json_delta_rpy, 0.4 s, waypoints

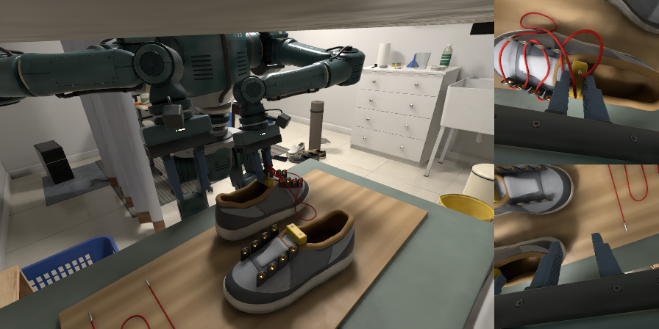R 445 -243 214, 21 2 -98, -1 -100 -2, 40. L 380 -37 139, 24 2 -97, 5 -100 0, 18. Base. Camera 832 -354 447, -77 46 -45, 53 85 -6

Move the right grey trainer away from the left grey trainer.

{"right": {"position": {"x": -0.2, "y": 0.3, "z": 0.1}}, "left": {"position": {"x": 37.2, "y": 157.1, "z": 1.2}, "rotation": {"roll": -0.4, "pitch": 0.1, "yaw": 2.2}, "grip": 0.00}, "base": {"forward": 0.1, "left": 0.1, "turn_left": 0.0}}
